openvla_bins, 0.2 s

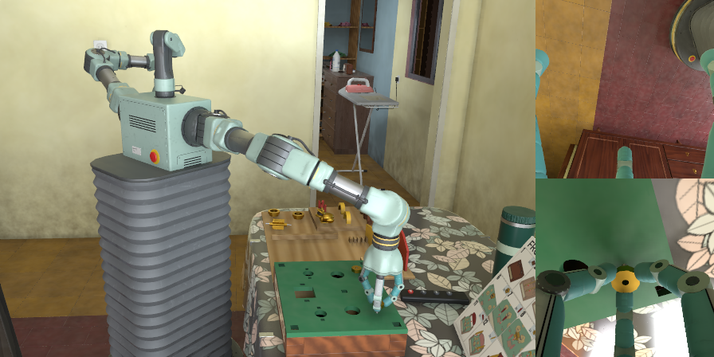R 266 296 1149, -3 95 31, 66 25 -71, 20, tips 0 -17 145, 16 10 145, -16 9 146. L -470 -279 2157, -1 95 30, 73 22 -65, 142, tips 0 82 147, 71 -41 147, -71 -41 147. Base. Camera 737, 1 -95 -30

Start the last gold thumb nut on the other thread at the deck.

128 129 129 128 128 128 9 128 128 128 128 128 128 128 128 128 128 128 128 128 128 128 255 128 128 128 128 128 128 128 128 128 128 128 128
